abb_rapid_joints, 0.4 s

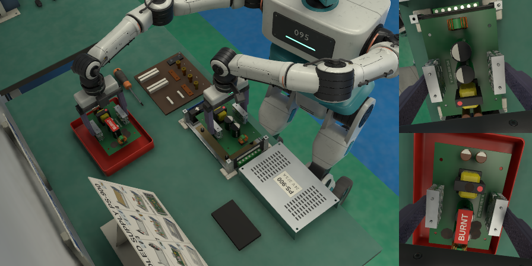R joints 96 37 -100 41 -82 89 -73, 611 -409 91, 0 0 -100, -97 23 0, 116. L joints 113 -4 -106 86 -64 75 -21, 384 -91 117, 0 0 -100, 97 -26 0, 116. Torso joints 305. Base. Camera 1035 475 1267, -40 -43 -81, -65 75 -8
T_ROB_R: MoveAbsJ [95.7,36.5,-99.8,41.1,-82.2,89.2,-72.8], vmax, fine, tool0;
T_ROB_R: g_MoveTo 115.6;
T_ROB_L: MoveAbsJ [113.4,-4.5,-106.4,86.3,-64.5,74.6,-21.0], vmax, fine, tool0;
T_ROB_L: g_MoveTo 115.6;
Set_torso [305.4];
Set_base [0.0,0.0,0.0];

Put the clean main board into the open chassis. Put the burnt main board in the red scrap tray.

T_ROB_R: MoveAbsJ [93.9,36.7,-99.8,41.5,-82.4,87.4,-72.5], vmax, fine, tool0;
T_ROB_R: g_MoveTo 105.6;
T_ROB_L: MoveAbsJ [112.7,-6.3,-106.7,85.5,-64.9,74.0,-20.0], vmax, fine, tool0;
T_ROB_L: g_MoveTo 105.6;
